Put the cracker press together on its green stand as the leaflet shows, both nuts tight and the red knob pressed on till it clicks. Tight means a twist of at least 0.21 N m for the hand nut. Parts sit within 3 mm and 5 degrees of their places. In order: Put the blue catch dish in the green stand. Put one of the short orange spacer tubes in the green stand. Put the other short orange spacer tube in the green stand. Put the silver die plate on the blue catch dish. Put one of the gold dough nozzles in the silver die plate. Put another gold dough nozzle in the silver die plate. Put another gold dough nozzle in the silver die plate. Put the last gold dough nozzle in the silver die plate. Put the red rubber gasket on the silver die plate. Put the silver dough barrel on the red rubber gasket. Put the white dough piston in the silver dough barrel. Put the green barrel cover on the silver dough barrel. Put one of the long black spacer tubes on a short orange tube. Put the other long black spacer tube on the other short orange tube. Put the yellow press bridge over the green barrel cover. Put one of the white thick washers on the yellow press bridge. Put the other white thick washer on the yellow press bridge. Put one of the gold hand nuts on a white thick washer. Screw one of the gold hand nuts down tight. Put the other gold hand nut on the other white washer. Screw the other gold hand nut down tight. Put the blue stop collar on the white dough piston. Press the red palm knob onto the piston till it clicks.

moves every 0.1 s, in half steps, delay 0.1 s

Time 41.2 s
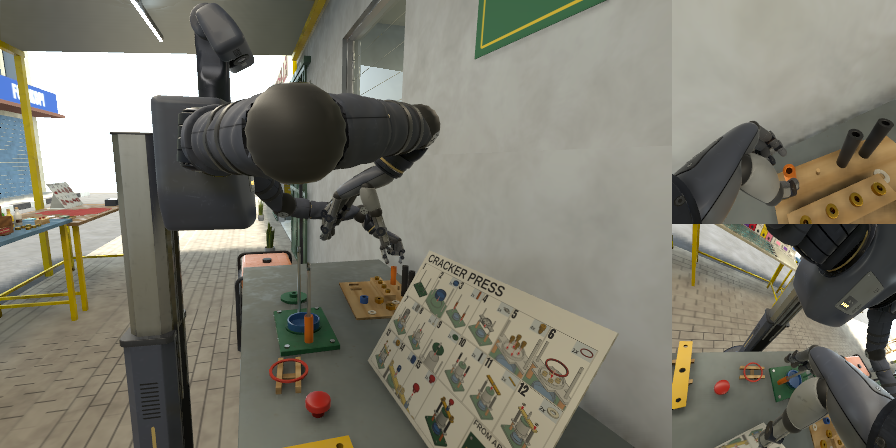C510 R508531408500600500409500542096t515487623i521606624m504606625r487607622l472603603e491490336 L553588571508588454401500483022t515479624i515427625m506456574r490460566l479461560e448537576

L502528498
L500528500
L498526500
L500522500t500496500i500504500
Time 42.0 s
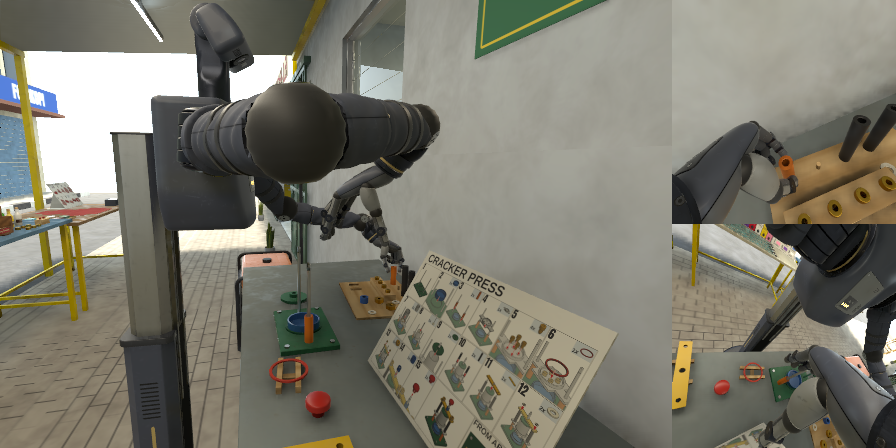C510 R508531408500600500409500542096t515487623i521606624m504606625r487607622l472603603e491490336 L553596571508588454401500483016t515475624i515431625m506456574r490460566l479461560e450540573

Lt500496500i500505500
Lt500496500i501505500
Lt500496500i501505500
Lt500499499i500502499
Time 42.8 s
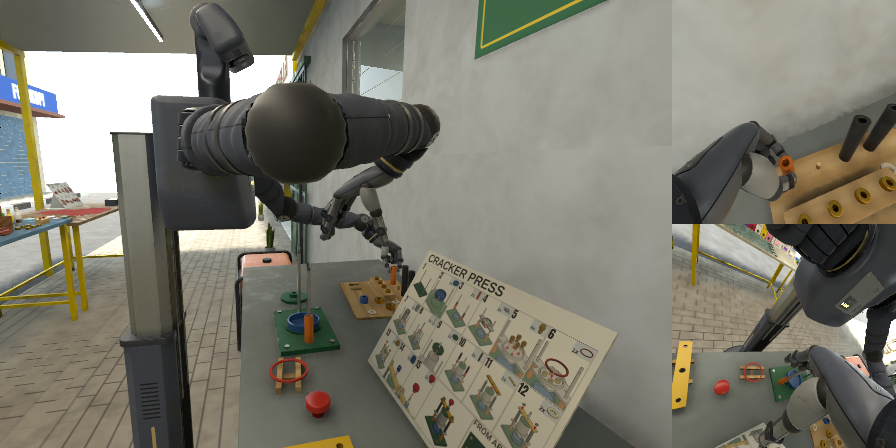C510 R508531408500600500409500542096t515487623i521606624m504606625r487607622l472603603e491490336 L554596571508588454401500483008t515470624i515438625m507456573r490460565l479461559e450540573

L498470500m500500497r500500497l501499497
L500464500m500500497
L500468500m500500497r500500497
L500478500m500500497r500500497l500500498
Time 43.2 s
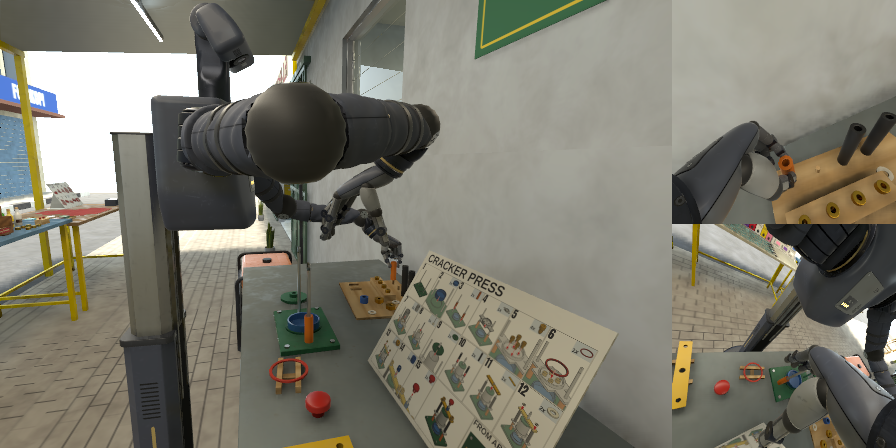C510 R508531408500600500409500542096t515487623i521606624m504606625r487607622l472603603e491490336 L553591571508588454401500483007t515469624i516438625m507456569r490460561l479460555e448538575

L500488500
Lt502489497m500500497r500499497l500500498
hold
Lm500500497l500499499
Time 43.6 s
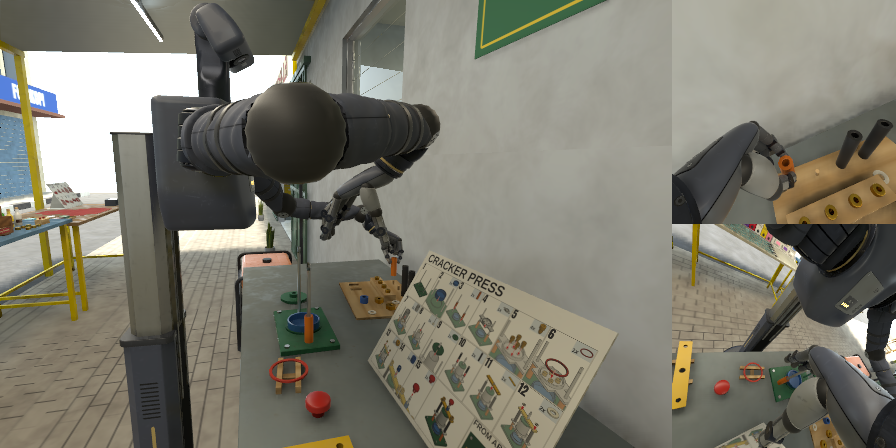C510 R508531408500600500409500542096t515487623i521606624m504606625r487607622l472603603e491490336 L553588571508588454401500483007t515469624i516438625m507456566r491460558l479460553e448537576

L498498500
L494486495500504500500m500499498r499499499l500499499
L487470489500508500500
L476458478500516500500
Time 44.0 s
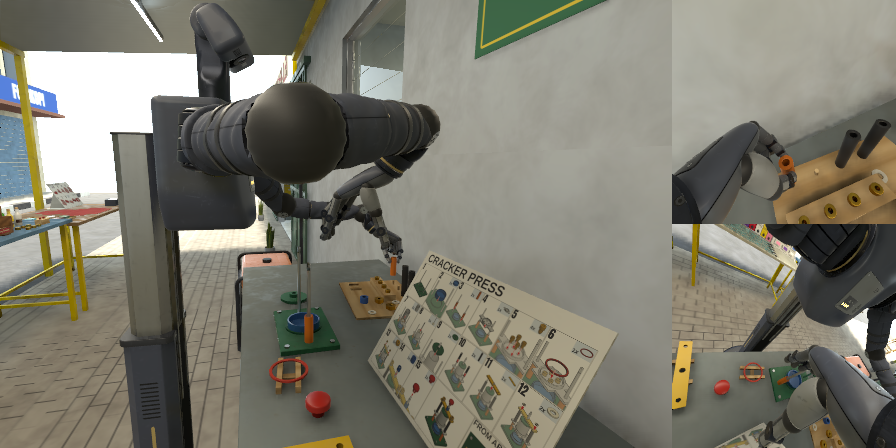C510 R508531408500600500409500542096t515487623i521606624m504606625r487607622l472603603e491490336 L553586570507588454401500484007t516469624i516438625m507456563r490459557l479459552e447537577

L463450468500524500500
L452446457500530500500
L445446450500534500500
L439448446500538500500e474476523
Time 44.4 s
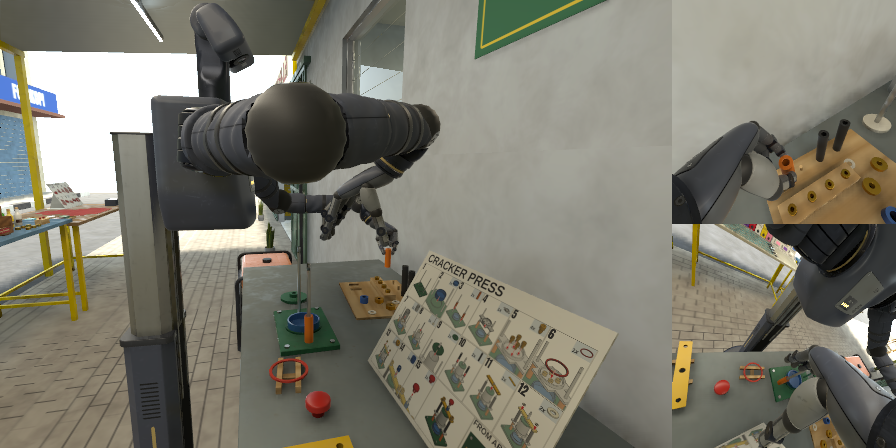C510 R508531408500600500409500542096t515487623i521606624m504606625r487607622l472603603e491490336 L545576563500589454400500500008t516469624i516438625m507455562r490458556l478459551e442534581

L439450444498540502500
L439454444498538502500
L441456446500538502500
L441456444500540500500
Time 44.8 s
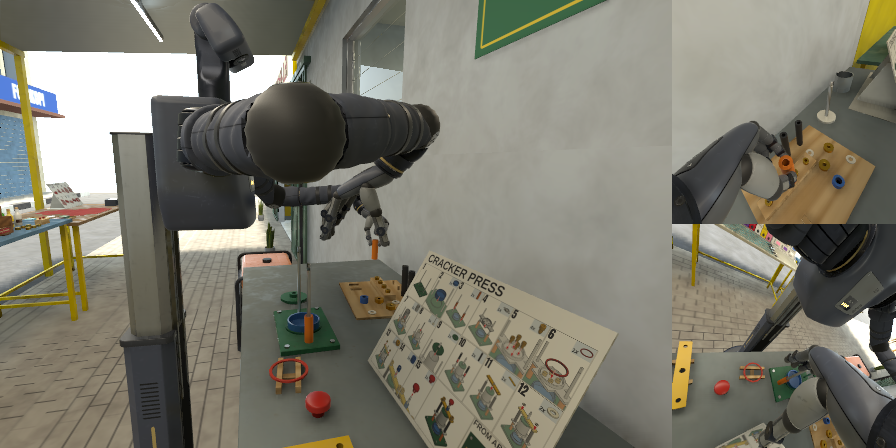C510 R508531408500600500409500542096t515487623i521606624m504606625r487607622l472603603e491490336 L532565551487589456404500528008t516469624i516438625m507455562r490458556l478459551e436529585

L439458444498540500500
L439460444498538502500
L439462444500538502500
L439462444500538502500
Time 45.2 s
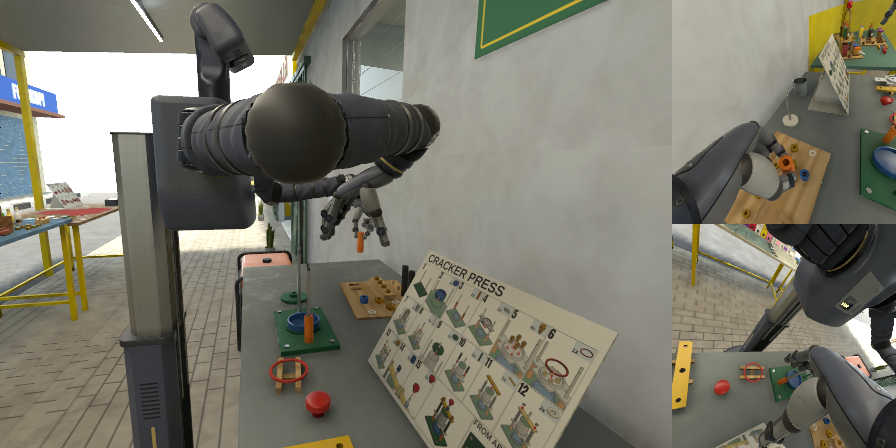C510 R508531408500600500409500542096t515487623i521606624m504606625r487607622l472603603e491490336 L518556539475589462416500555008t516469624i516438625m507455562r490458556l478459551e435526587

L439464444498538502500
L439466444498538500500
L440466442500540500500
L440468442500538502500
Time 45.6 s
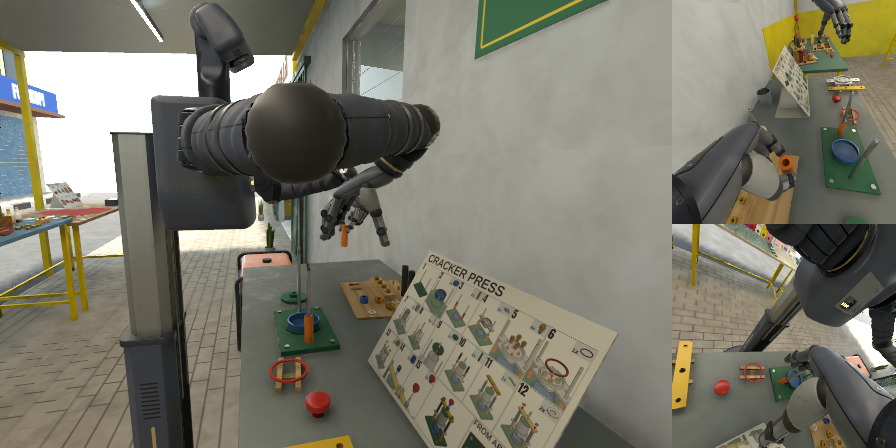C510 R508531408500600500409500542096t515487623i521606624m504606625r487607622l472603603e491490336 L504548527465589470435500576008t516469624i516438625m507455562r490458556l478459551e435525587

L442470442500538502500
L439472444500538500500
L439474444500538500500
L440478442500538502500
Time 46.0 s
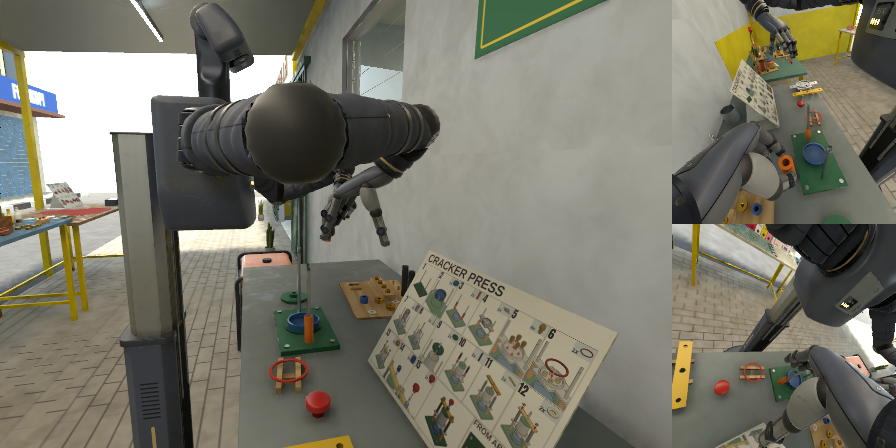C510 R508531408500600500409500542096t515487623i521606624m504606625r487607622l472603603e491490336 L492542516458589481457499590008t516469624i516438625m507455562r490458556l478459551e441527585

L439480444498538502500
L441488446498534500500
L447498450500532500500
L463510466500522500500
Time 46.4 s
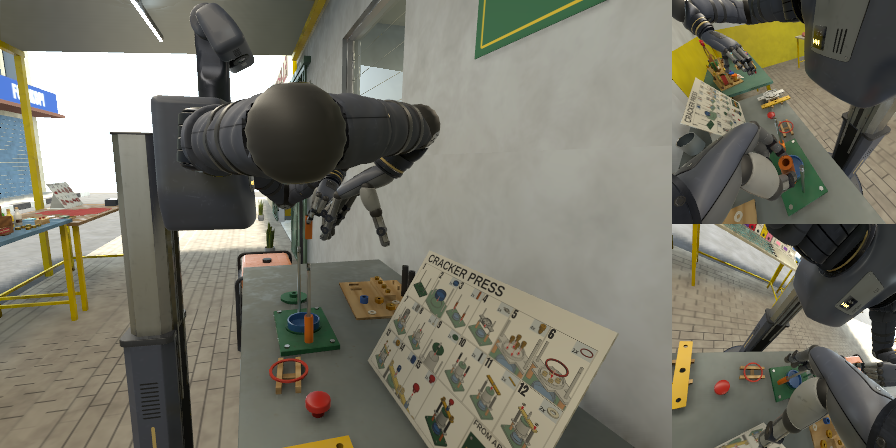C510 R508531408500600500409500542096t515487623i521606624m504606625r487607622l472603603e491490336 L477538502455589495488499599008t516469624i516438625m507455562r490458556l478459551e450530580

L480520482500512502500
L491516493
hold
L500500500
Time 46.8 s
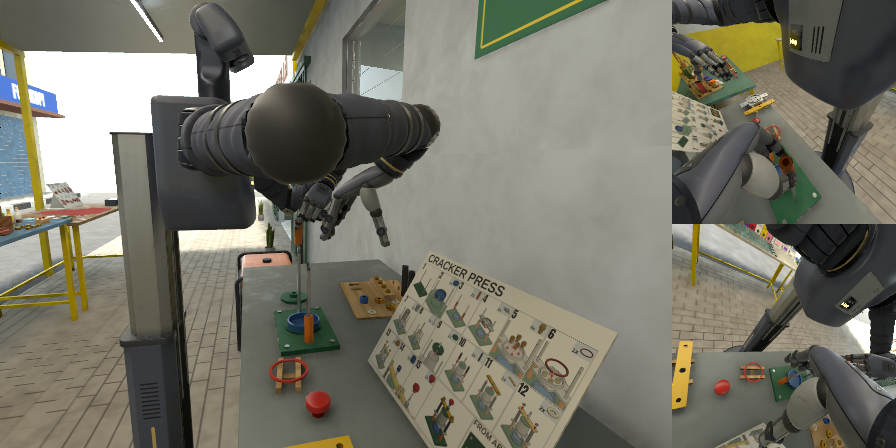C510 R508531408500600500409500542096t515487623i521606624m504606625r487607622l472603603e491490336 L472541497454589501499499600008t516469624i516438625m507455562r490458556l478459551e453533577

hold
hold
hold
hold
L500504502496502498500
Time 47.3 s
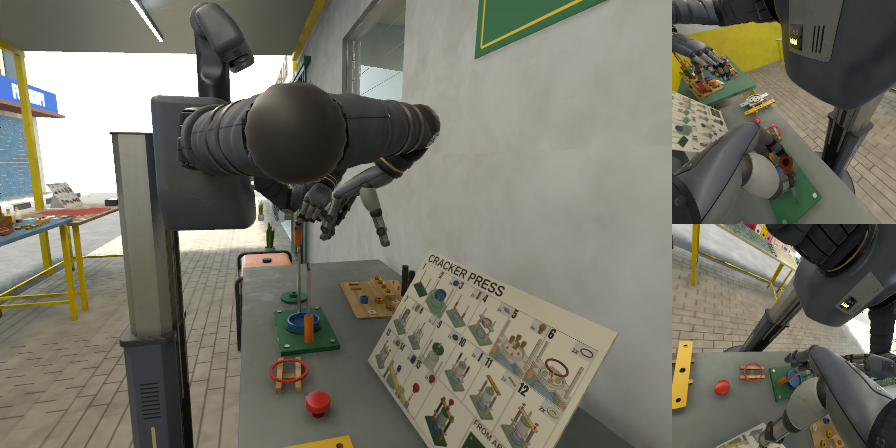C510 R508531408500600500409500542096t515487623i521606624m504606625r487607622l472603603e491490336 L472541497454589500499499600008t516469624i516438625m507455562r490458556l478459551e452533577

L500508504494502495500
L498512502
L498516502
hold
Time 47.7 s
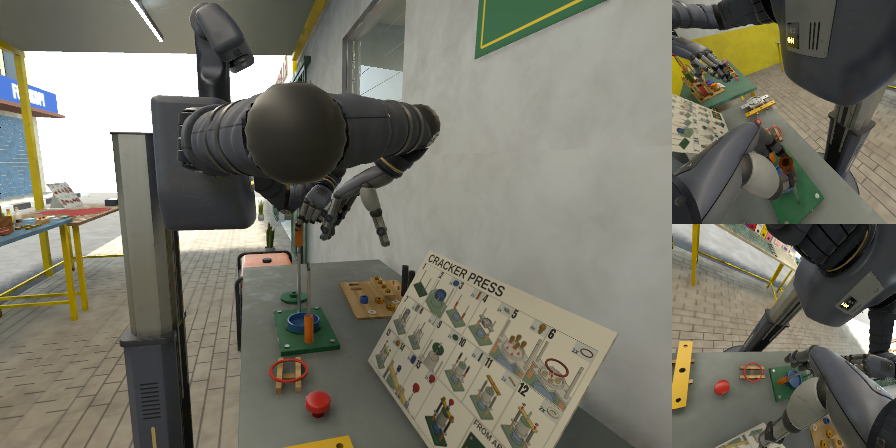C510 R508531408500600500409500542096t515487623i521606624m504606625r487607622l472603603e491490336 L472543498455590499500502600008t516469624i516438625m507455562r490458556l478459551e450534577

L500504500
hold
hold
L500500500500500498500
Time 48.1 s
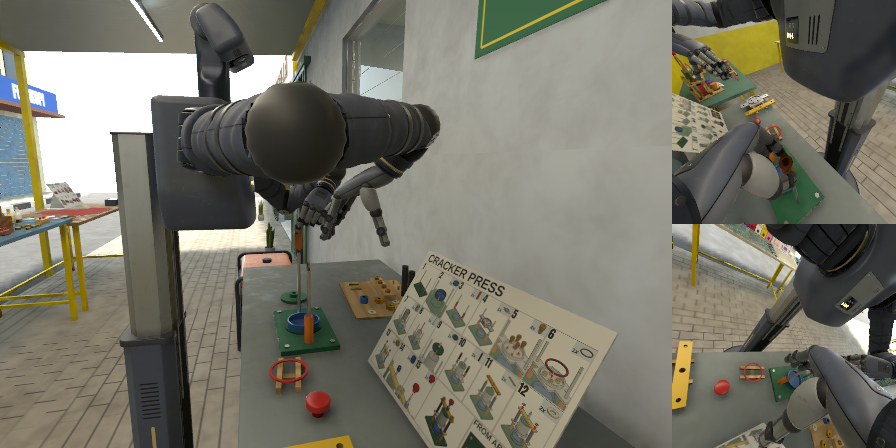C510 R508531408500600500409500542096t515487623i521606624m504606625r487607622l472603603e491490336 L472544498455589499500501600008t516469624i516438625m507455562r490458556l478459551e449534577

hold
L500498500
hold
hold
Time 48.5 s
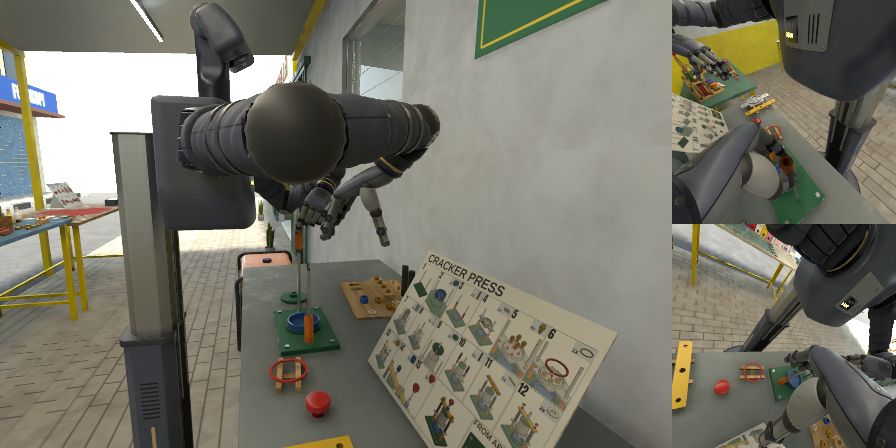C510 R508531408500600500409500542096t515487623i521606624m504606625r487607622l472603603e491490336 L472544498456590499500501600008t516469624i516438625m507455562r490458556l478459551e450534577

hold
L500512500
L500528498
L500546500
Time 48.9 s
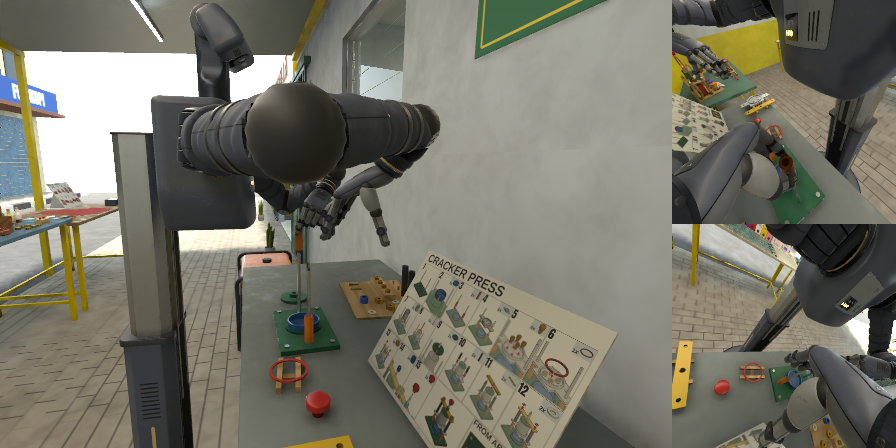C510 R508531408500600500409500542096t515487623i521606624m504606625r487607622l472603603e491490336 L472546498456590499500501600008t516469624i516438625m507455562r490458556l478459551e449534577

L500564500t502489497r500499499l500499500
L500578500
L500584500
L500588500
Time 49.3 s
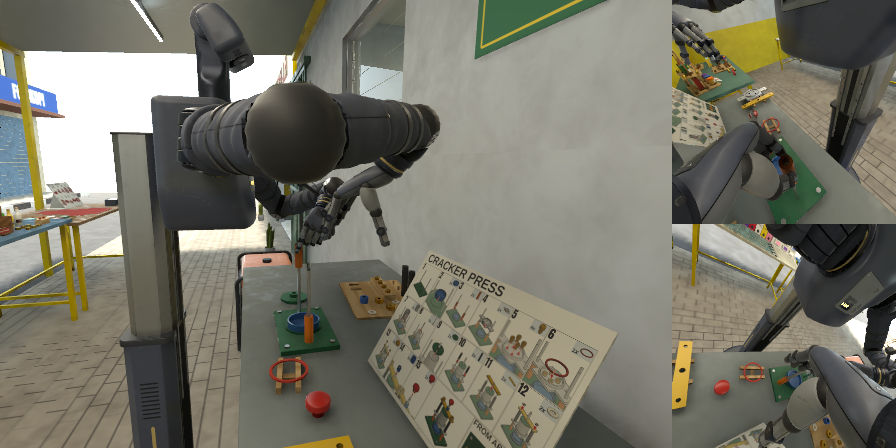C510 R508531408500600500409500542096t515487623i521606624m504606625r487607622l472603603e491490336 L472561498456590499500501600008t516469624i516438625m507455562r490457556l478458551e444538577

L500588500
L500588500
L500586500
L500580500
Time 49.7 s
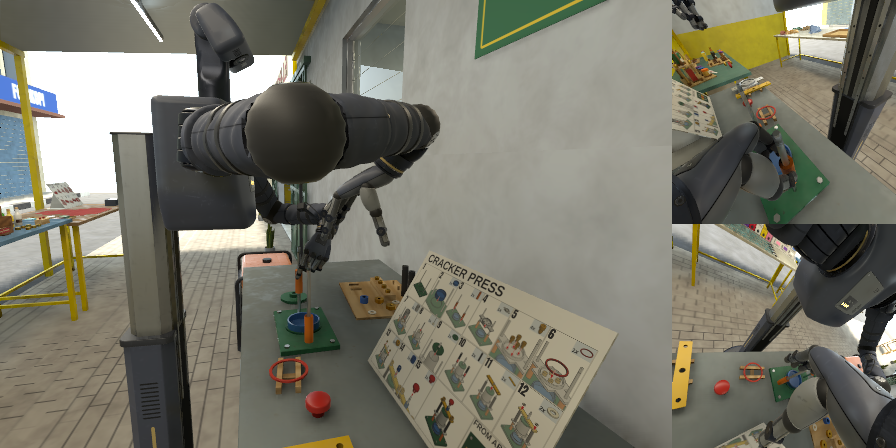C510 R508531408500600500409500542096t515487623i521606624m504606625r487607622l472603603e491490336 L472581498456590499500501600008t517469624i516438625m507455562r490457556l478458551e438543574

L498570500
L498548500
L500528500t501492498i501508498
L500512500t500497499i500503499
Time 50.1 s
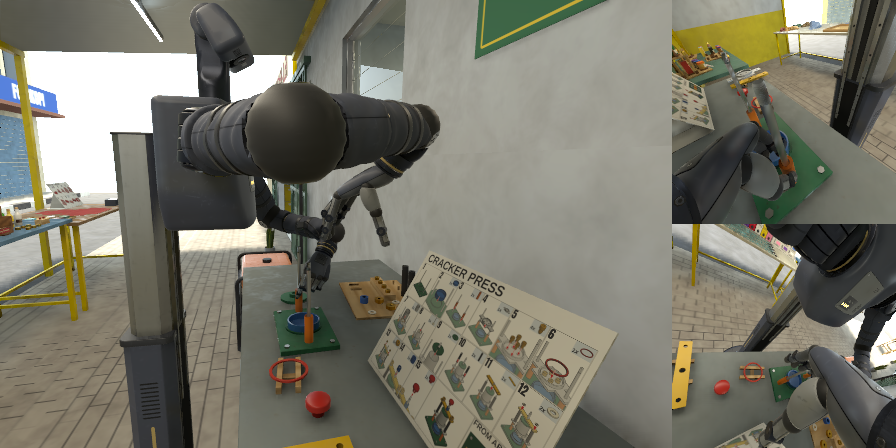C510 R508531408500600500409500542096t515487623i521606624m504606625r487607622l472603603e491490336 L472594498456590499500501600008t517469624i516438625m507455562r490457556l478458551e435547572

L500504500t500501500i500499500
Lt500502500i500498500
L500500500t500503500i500497500
Lt500504500i500496500
Lt500508500i500491500m500501505r500500503l501502503
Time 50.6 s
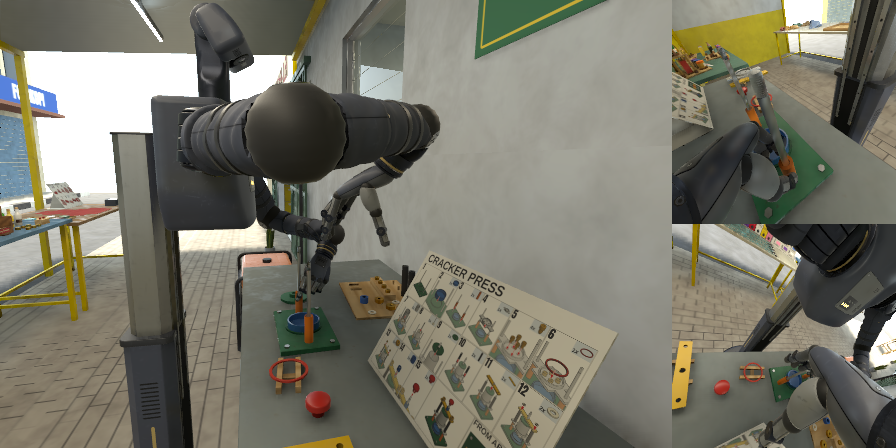C510 R508531408500600500409500542096t515487623i521606624m504606625r487607622l472603603e491490336 L472595498456590499500501600011t516472624i516436626m507455562r490457556l478458551e435547571

Lt499506500m500501506r500501503l500501503
Lm500500506r500502507l501502505
Lm499500506r500501503l500501503
Lm499500505
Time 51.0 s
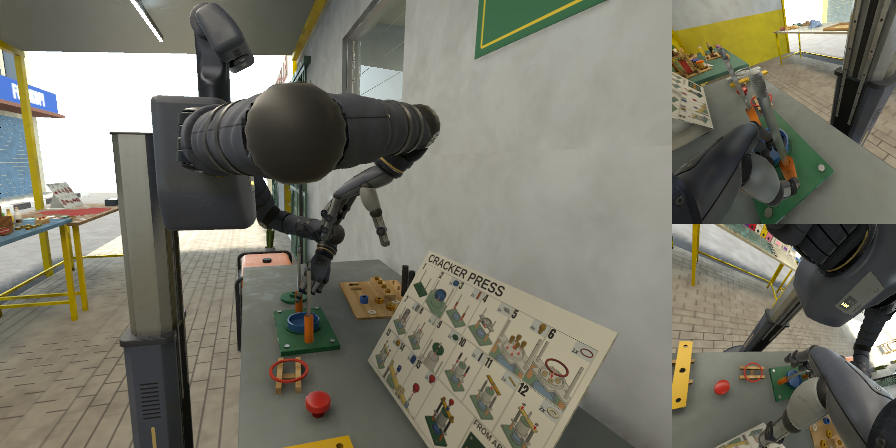C510 R508531408500600500409500542096t515487623i521606624m504606625r487607622l472603603e491490336 L472595498456590499500501600021t516478624i516428626m507456567r490458558l478459554e435547571

Ri501500500m501500500r500487501l500498501 Lm500501505r500500502l500500502
Ri502500500m502500500r500460494l502475506 Li499500500m500500502
Rm502500500r502438468l506445493 Lm500500501
Ri502500500m502500500r503448450l507440465 Lr500500502l500500502
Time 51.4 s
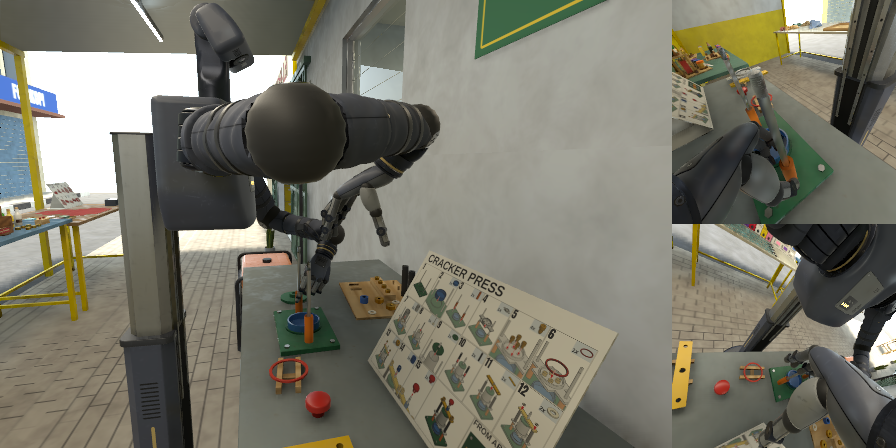C510 R508531408500600500409500542096t515487623i522606624m504606625r487600623l472601604e491490336 L472595498456590499500501600022t515479624i516427626m506457573r490459562l478460557e435547571

Rr502473455l504462454 Lm500500501r500500502
Lr500500502l501500501
Rr500500493l500502487
Rr501500498l501500496 Lr500501501
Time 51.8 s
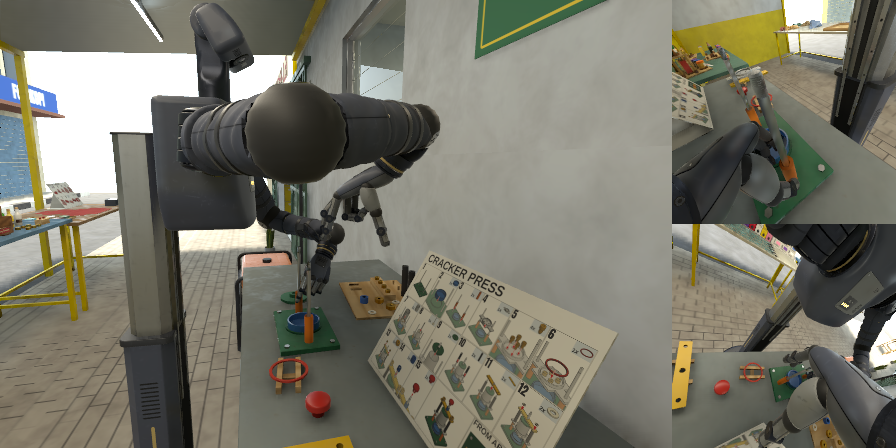C510 R508531408500600500409500542096t515487623i524604625m506606625r490539571l478538566e491490336 L472595498456590499500501600022t515479624i515427626m506457574r490459565l478460559e435547571

Rr501500498l501500498
R497500490500504500500r500500498l500500498 L500488500
R492500477500510500500r500500498l500500498 L500470500l500501501
R486516454500516500500 L498440500
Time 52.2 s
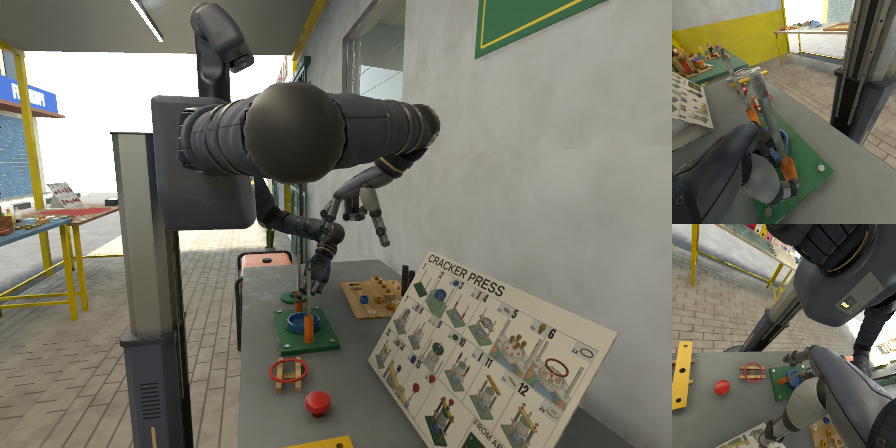C510 R508531407500600500410500543096t515487623i524604625m506606625r490539568l479538562e490490335 L472594498456590499500501600022t515479624i515427626m506457574r490460566l479460559e435547571

R481538434500522500500r500500499l500500499 L498412498
R476556421500528500500r500501499 L500396498
R476564419502530500500 L500392500
R476568421502528500500r500501499 L500392500
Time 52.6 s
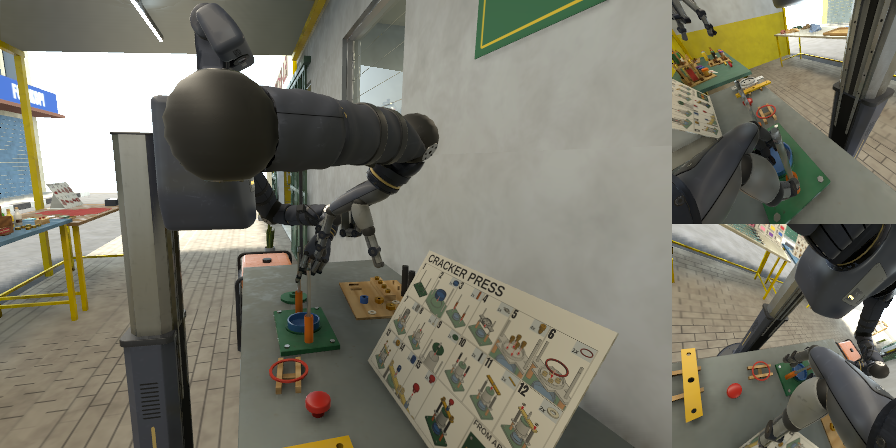C510 R504538394500600500418500557096t515487623i524604625m506606625r490539567l479538560e473490327 L472577497457590499500501600022t515479624i515427626m506457574r490460566l479461560e438543575

R478570423500528500500 L500392502
R480572424498528500500e429484489 L503404512500498500500
R480572424500528500500e438488494 L508422525500494496500
R477572425500528500500e448488497 L511436547501490492500
